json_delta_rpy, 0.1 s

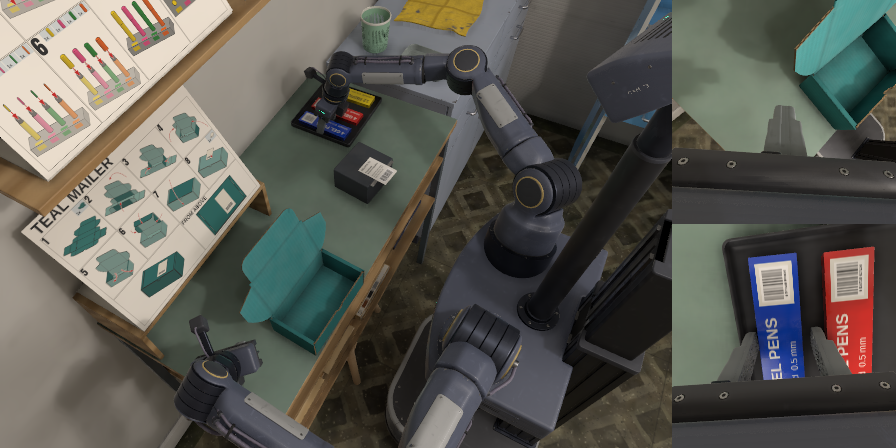R 687 -304 869, 26 0 -97, -2 -100 0, 55. L 464 406 990, 26 -53 -81, -74 -65 19, 0. Base. Camera 100 599 1928, 30 -47 -83, -87 -49 -4

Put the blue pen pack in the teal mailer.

{"right": {"grip": 0.32}}
